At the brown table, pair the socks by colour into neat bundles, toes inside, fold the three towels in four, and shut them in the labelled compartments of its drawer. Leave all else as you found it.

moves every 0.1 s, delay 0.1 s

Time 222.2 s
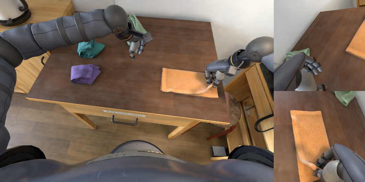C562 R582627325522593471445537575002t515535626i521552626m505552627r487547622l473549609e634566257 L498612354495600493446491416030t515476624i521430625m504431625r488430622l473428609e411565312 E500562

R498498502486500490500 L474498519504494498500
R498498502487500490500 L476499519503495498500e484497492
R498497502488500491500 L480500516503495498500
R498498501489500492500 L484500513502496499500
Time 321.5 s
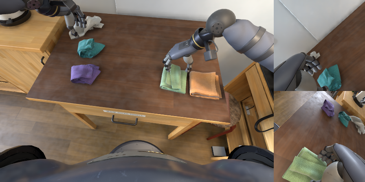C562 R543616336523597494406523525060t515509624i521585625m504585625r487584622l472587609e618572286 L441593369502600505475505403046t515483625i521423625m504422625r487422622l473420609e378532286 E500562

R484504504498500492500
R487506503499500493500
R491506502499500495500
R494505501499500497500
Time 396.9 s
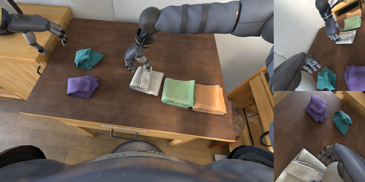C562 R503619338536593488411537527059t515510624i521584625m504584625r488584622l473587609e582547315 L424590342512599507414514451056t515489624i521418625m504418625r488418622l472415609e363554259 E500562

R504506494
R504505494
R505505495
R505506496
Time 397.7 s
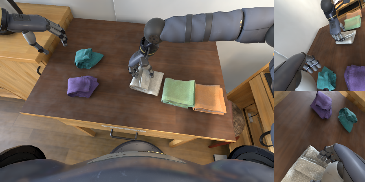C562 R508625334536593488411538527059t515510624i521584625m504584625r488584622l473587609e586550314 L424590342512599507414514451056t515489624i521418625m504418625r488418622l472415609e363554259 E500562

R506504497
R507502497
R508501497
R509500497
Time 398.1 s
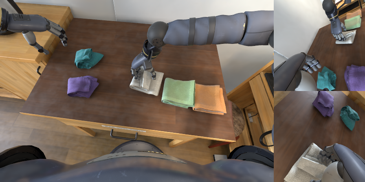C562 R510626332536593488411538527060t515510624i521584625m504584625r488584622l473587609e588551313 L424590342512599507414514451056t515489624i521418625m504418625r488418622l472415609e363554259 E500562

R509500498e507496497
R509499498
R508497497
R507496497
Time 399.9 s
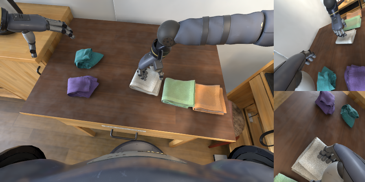C562 R517624330536593488411538527060t515510624i521584625m504584625r488584622l473587609e595548310 L424590342512599507414514451096t515531612i521375611m504377613r488380612l471387596e363554259 E500562

Lt501502497l500495494
Rt500505500i500496500m500496500r500496500l500494500 Lt501497503i500504504m500504504r500504504l501502502
R500497500501501501500t500513500i500488500m500488500r500488500l500487500 L501501502500502500500t500496504
R501494500501502501500i500488500m500488500r500488500l500487500 L503503505499506501500t500496504i500505504m500505504r500506505
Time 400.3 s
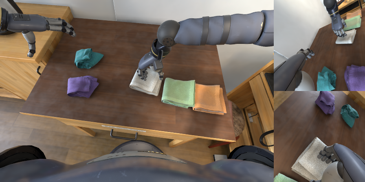C562 R517624330536593488411538527058t515511624i521583625m504583625r488584622l473585609e595548310 L424590342512599507414514451096t515535608i521371608m504371609r488370606l471380589e363554259 E500562

R502490500501502502500t500501500i500499500m500499500r500494499l500496500 L504505509499509502500t500496503i500505504m500505504r500505504
R502488499501503504500t501509498i500496499m500498499r500496499l500497500 L505507512499511502500t500496502i500504503
R503487499501505504500t500502500i500496500m500496500r500497500 L506508513499512502500t500497502
R504487499502505504500t500503500m500495500 L506508513499512502500t501500500
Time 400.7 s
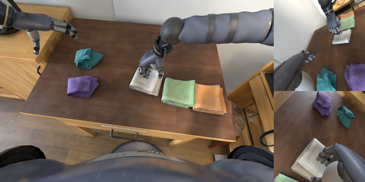C562 R517620330532594489411534531039t515521624i521574625m504575625r488572621l473574609e598547308 L426592346510599504408511462096t515530612i521378614m504378615r488378612l472383592e366557266 E500562

R505487500502505505500i500499500m500501500 L506510512499512503500t500495503i500504502m500502500
R505488499502506505500t501514497i500493498m500498499 L506511512500512503500t500499500i500501500m500501500
R506488499503507505500t500501500i500499500m500498500 L506512512500512502500t500497502i500503502m500502501
R507489499503507505500t500505499i500497500 L506512512500512502500t501502499i500498499m500499500
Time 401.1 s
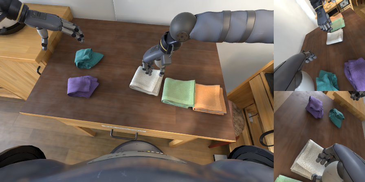C562 R519614330524596489412526540028t515527624i521568625m504572625r488570622l473572609e604545304 L428596351507600501402507480096t515526615i521381615m504379615r488378612l472383592e371560277 E500562

R508489498503508506500t499494502i500503501 L506514512500512502500m500499500
R509489498503509507500 L506515511500512502500
R510490498504509507500e518497483 L506515510500512502500
R511492498505510506500t500498500 L506515510500511502500
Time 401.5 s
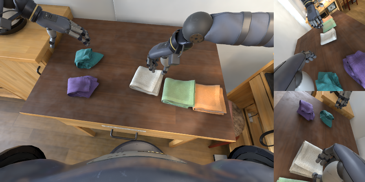C562 R522609329514599492416516551028t515526625i521568625m504569625r488570622l473572609e612545297 L431603356505600500400505499096t515527614i521379614m504379616r488378612l472383592e378563287 E500562

R511493498505510506500 L505515509501509502500
R511493497504510506500 L505516508501508502500
R511494497504510505500 L505515507500508501500
R511495497505509505500 L504515506500507501500
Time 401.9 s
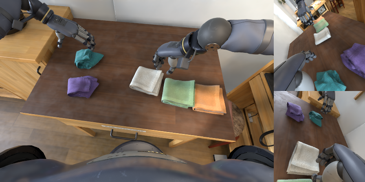C562 R526606329503600498424504565030t515524625i521569625m504569625r488570622l473572609e619546289 L433610361502600500401502514096t515528614i521379614m504379616r488378612l472383592e385566294 E500562

R511496498505509505500 L503514506500506501500
R509497498504508504500 L503511504500505501500
R507498499503505503500 L503508503500504501500
R505499499502504502500 L501506502
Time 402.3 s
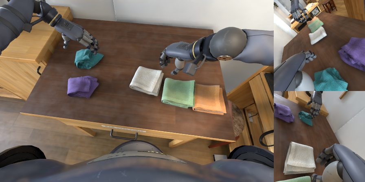C562 R531604328496600506434493575030t515524625i521569625m504569625r488570622l473572609e626548280 L435616363501600499403501524096t515528614i521379614m504379616r488378612l472383592e391568299 E500562

L500503501501501500500
hold
hold
L500505500t500496502i500503503m500504503r500504503l500503503
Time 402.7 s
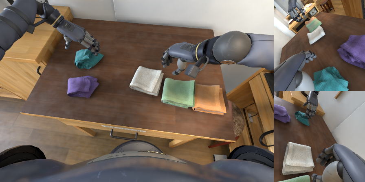C562 R532604328495600507436491577030t515524625i521569625m504569625r488570622l473572609e626549280 L435618364500600500403500526096t515528614i521379614m504379616r488378612l472383592e391569299 E500562

L500510500t500497502i500501501m500501501e500501501
L500515500t500488506i500506503m500503501
L499519500t500498502i500502501m499500500
L500522500t500494502i500506503m500503501
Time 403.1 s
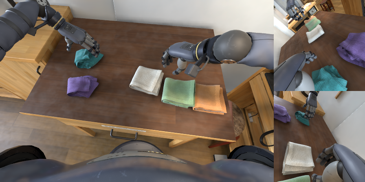C562 R532603328495600507436491577030t515524625i521569625m504569625r488570622l473572609e626548280 L435622364500600500403500526096t515520618i521383617m504381617r488382615l472386595e391570299 E500562

L500521500500501501500t500505497i500499500m500501501
L500519500t500499500i500501501
L501516500500500500500t500491503i500505502m500503501
L500512500t500502500i500499500m500500501
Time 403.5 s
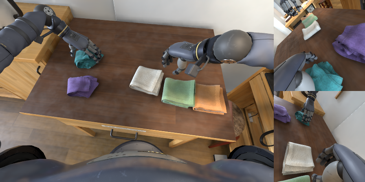C562 R532603328495600507436491577030t515524625i521569625m504569625r488570622l473572609e626548280 L435631364499600500404500527096t515521617i521384618m504383618r488382615l472386595e393573299 E500562

L500508500
Lt500507497
L500501500
L500500500
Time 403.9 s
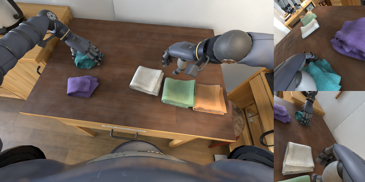C562 R532603328495600507436491577030t515524625i521569625m504569625r488570622l473572609e626548280 L435634364500600500403500526096t515522617i521383618m504383619r488382615l472386595e394575299 E500562

hold
Lt500500501i500505503m500503502r500503502l500503502
Lt500491506i500513507m500512506r500512506l500510507
L500499500t500489507i500514507m500513506r500513506l500510507
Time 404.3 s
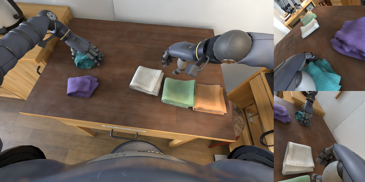C562 R532603328495600507436491577030t515524625i521569625m504569625r488570622l473572609e626548280 L435635364500600500403500526096t515523617i521386620m504385620r488384617l472388597e394575299 E500562

Lt500489505i500515504m500512504r500512504l500510507
Lt500486503i500511501m500511501r500510501l501508505
Lt500487502i500511500m500512500r500513500l501506503
Lt500490501i500511500m500512500r500512500l500506503
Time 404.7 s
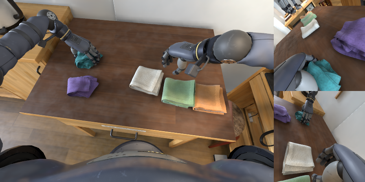C562 R532603328495600507436491577030t515524625i521569625m504569625r488570622l473572609e626548280 L435634364500600500404500526089t515506624i521405625m504400625r488401622l472400605e394575299 E500562

Lt500489500i500512500m500512500r500512500l500511504
Lt500489500i500504500m500512500r500506500l500511502
Lt500490500i500504500m500505500r500505500l500508501
Lt500497500m500505500r500505500
